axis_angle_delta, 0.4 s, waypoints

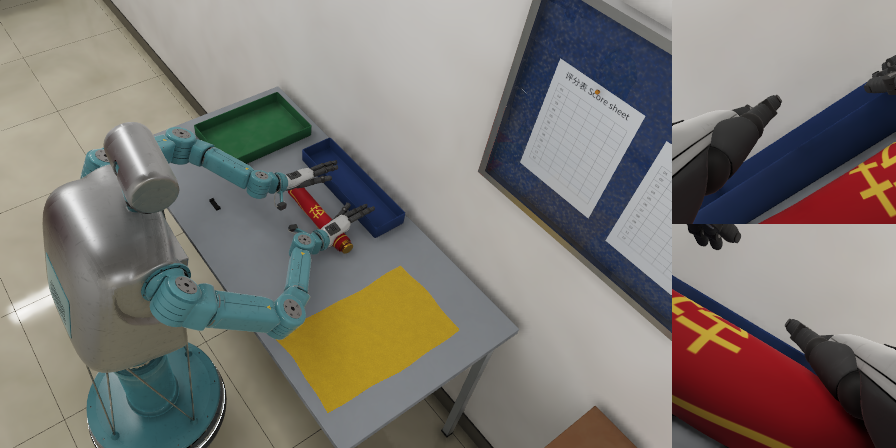R 721 -60 774, 60 21 -78, 80 -8 59, 29, tips 57 103 75, 26 141 101, 4 153 102. L 703 92 819, 53 -14 -83, -85 -10 -52, 30, tips 56 -104 74, 27 -143 97, 4 -154 102. Base. Camera -71 -1062 2324, 38 51 -77, 84 -55 5

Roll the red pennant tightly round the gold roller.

right position: 0.0 -0.1 -0.2; rotation: 0.04 -0.99 -0.13 0.3; gripper: 2.8; thumb: -0.1 0.1 0.0; index: 0.0 0.3 -0.4; middle: 0.0 0.0 0.0
left position: -4.0 0.8 3.4; rotation: 0.44 0.90 -0.04 16.2; gripper: 3.0; thumb: 0.1 0.0 0.0; index: 0.0 0.0 0.0; middle: 0.0 0.0 0.0
base: 0.0 0.0 0.0
